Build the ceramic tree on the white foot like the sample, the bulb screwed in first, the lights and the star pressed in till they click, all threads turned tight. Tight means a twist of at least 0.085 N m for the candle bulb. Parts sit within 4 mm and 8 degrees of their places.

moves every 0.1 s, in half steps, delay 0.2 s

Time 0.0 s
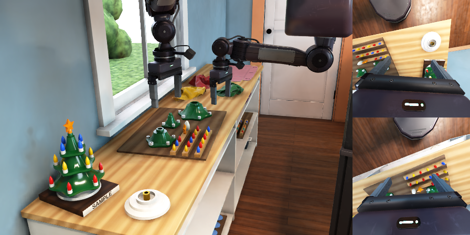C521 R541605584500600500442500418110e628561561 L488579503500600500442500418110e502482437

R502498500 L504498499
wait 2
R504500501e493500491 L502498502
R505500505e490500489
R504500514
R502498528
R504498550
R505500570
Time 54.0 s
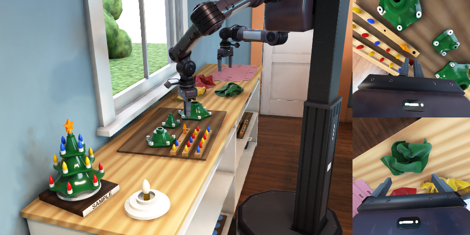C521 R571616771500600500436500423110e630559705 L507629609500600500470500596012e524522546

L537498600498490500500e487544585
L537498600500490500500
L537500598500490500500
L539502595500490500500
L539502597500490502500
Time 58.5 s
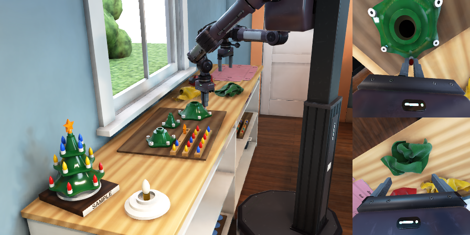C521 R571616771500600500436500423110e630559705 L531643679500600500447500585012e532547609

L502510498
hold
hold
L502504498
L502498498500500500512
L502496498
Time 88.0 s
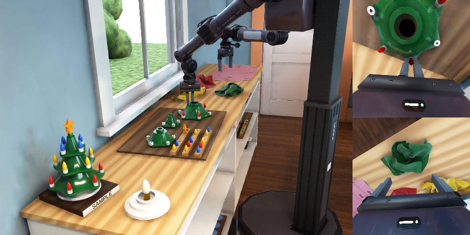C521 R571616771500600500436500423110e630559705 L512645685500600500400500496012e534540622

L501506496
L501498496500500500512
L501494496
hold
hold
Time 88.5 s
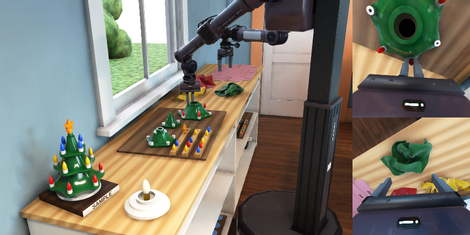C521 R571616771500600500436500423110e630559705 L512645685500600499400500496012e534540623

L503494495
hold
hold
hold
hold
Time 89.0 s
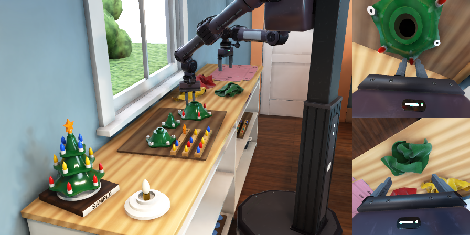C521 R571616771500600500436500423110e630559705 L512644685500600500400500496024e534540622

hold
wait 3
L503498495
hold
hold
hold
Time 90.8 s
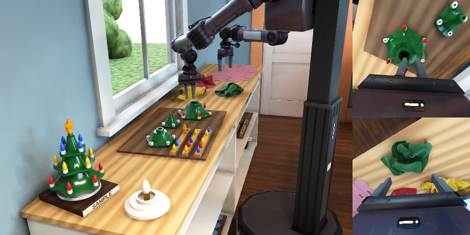C521 R571616771500600500436500423110e630559705 L511628662500600500401500484024e522540594

L494502394500486500500
L496504393500486500500
L496506393500486500500
L496508395500488500500
L497508397500488500500
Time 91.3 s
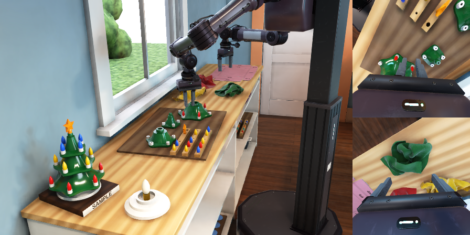C521 R571616771500600500436500423110e630559705 L509629630500600500405500469024e523534561

L496508395500486500500
L494508396500486500500
L496510395500486500500
L496510395500486500500
L496510395500486500500
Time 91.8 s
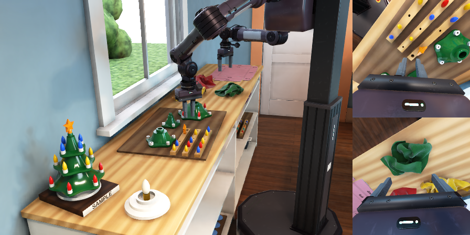C521 R571616771500600500436500423110e630559705 L508631601500600500410500457024e528521541

L497512399500488500500
L497514403500488500500
L497514415500488500500
L497514430500490500500
L500514445500492500500
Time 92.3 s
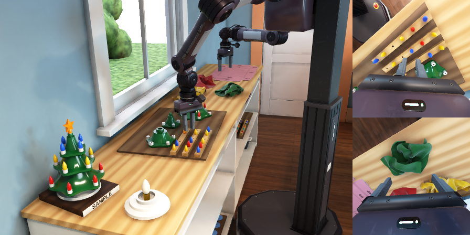C521 R571616771500600500436500423110e630559705 L506635576500600500415501447024e531509533

L500516462
L503516479500498500500
L503512491
L504506499
hold
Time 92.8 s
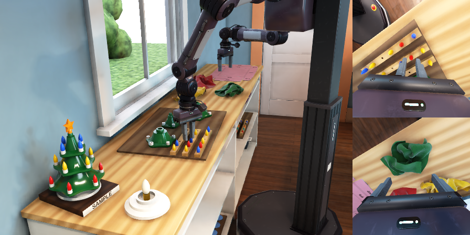C521 R571616771500600500436500423110e630559705 L506640564501600501418501443024e532507532

hold
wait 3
L503498504
hold
hold
hold
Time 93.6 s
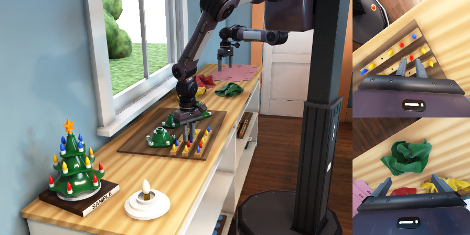C521 R571616771500600500436500423110e630559705 L506640565501600501418501443024e532508532

L500504502
L500512502
L500522502
L500528502500500502476
L502522500
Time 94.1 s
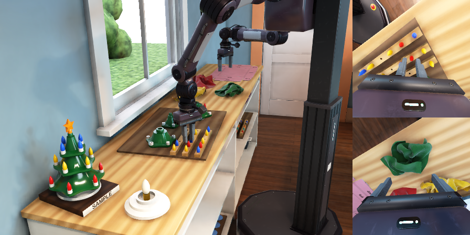C521 R571616771500600500436500423110e630559705 L505642565501600501418501443024e532509532

L504514499
L502506500
hold
hold
hold
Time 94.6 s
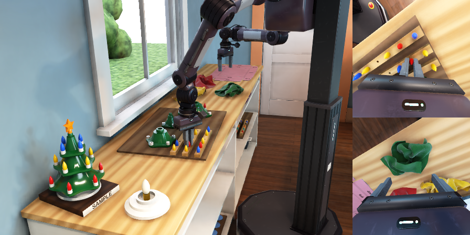C521 R571616771500600500436500423110e630559705 L505647565500600501418500443012e532514533

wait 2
L502486500
L503468506500498500500
L510450527500494500500
L520444552498490500500
L528454575498488500500
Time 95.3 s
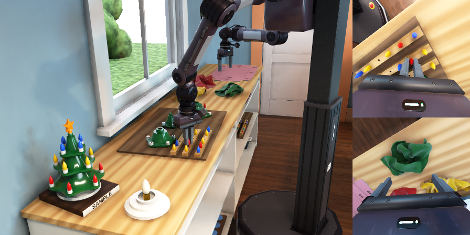C521 R571616771500600500436500423110e630559705 L505644566500600501418500443012e532511533

L532468592500486500500
L533480600500486500500
L533488600500486498500
L535492600500486500500e486560539
L535494600500486500500
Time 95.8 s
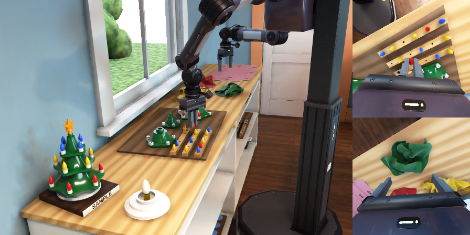C521 R571616771500600500436500423110e630559705 L513633590500600500426500432012e530516536

L536494602500486500500
L535496600500486500500
L535498600500486500500
L535500600500486500500
L535500600500486500500
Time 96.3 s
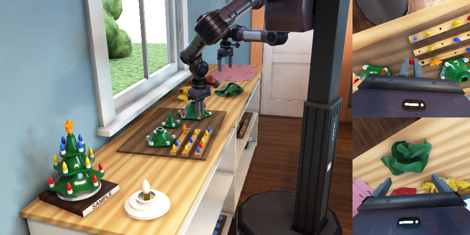C521 R571616771500600500436500423110e630559705 L521632615500600500435500424012e528530547

L535502600500486500500
L533502596500486500500
L532504592500488500500
L530506580500490502500
L524510567500490502500
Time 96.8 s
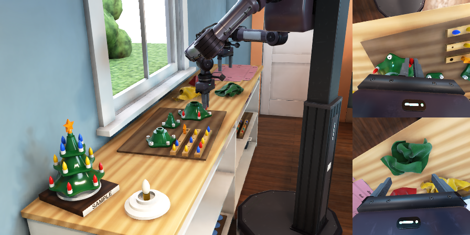C521 R571616771500600500436500423110e630559705 L530632643501600500446500416012e528546571

L517516548500492500500
L512520528500494500500
L506518513
L502514502
L500508498
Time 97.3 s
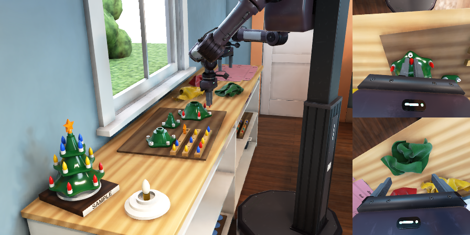C521 R571616771500600500436500423110e630559705 L536636660500600499454499411012e532552587

hold
hold
L502498498
hold
hold
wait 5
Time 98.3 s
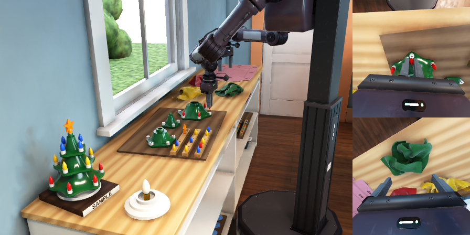C521 R571616771500600500436500423110e630559705 L536639660500600499454499411012e532552588

L500500498
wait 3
L501504496
L501508494
L501510496
L502510498
L502510498
L502510498
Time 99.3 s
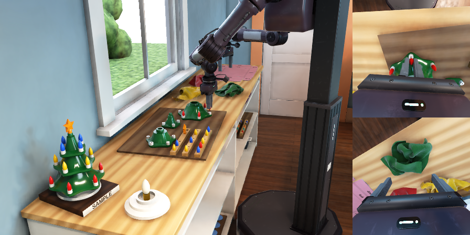C521 R571616771500600500436500423110e630559705 L535640660500600499454499411012e533553587

L502510498
L502508498
L502506498
hold
hold
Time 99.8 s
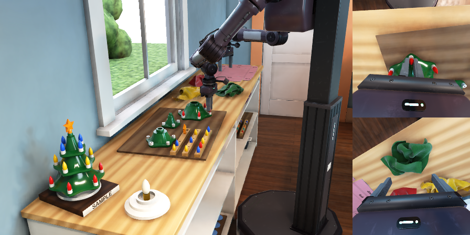C521 R571616771500600500436500423110e630559705 L536643660500600500454500411012e533553587

hold
L501514496
L501522496
L501520496
hold
